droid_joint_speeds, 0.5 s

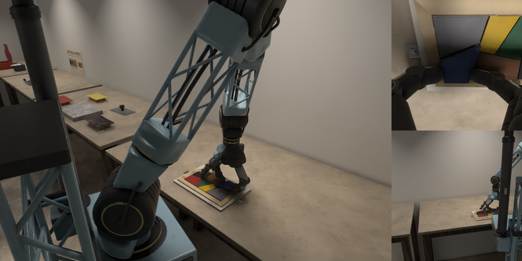R joints 28 30 59 135 -42 36 -39, 465 177 30, -1 3 -100, -21 98 3, 43, tips 0 -34 158, 30 116 164, 0 32 160, -30 115 165. Torso joints 443. Base. Camera -39 -551 641, 42 82 -40, 88 -47 -3

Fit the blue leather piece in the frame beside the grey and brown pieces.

[-0.01, 0.01, -0.03, 0.02, -0.04, -0.05, 0.02, 0.82, 0.000, 0.000, 0.000, 0.000, 0.000, 0.000, 0.000, 0.000, 0.000, 0.000, 0.000, 0.000, 0.000, 0.000, 0.000, 0.000]
